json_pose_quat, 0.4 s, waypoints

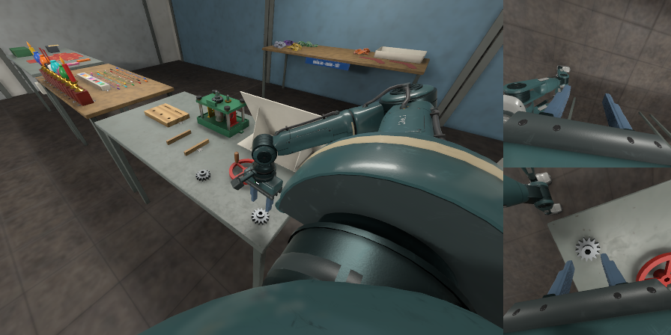R 301 -392 886, 0 1 -100, 100 -8 -1, 50. L 299 381 1149, 0 1 -100, 100 2 0, 60. Base. Head -52 41. Camera 82 -66 1380, 47 -59 -66, -78 -62 0
{"right": {"position": [0.301, -0.392, 0.886], "rotation": [0.006, -0.735, -0.678, -0.003], "gripper": 0.050}, "left": {"position": [0.299, 0.381, 1.149], "rotation": [0.006, -0.700, -0.714, -0.003], "gripper": 0.060}, "base": [0.000, 0.000, 0.000], "head": [-0.900, 0.721]}

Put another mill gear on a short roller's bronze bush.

{"right": {"position": [0.302, -0.393, 0.828], "rotation": [0.006, -0.762, -0.648, -0.003]}}
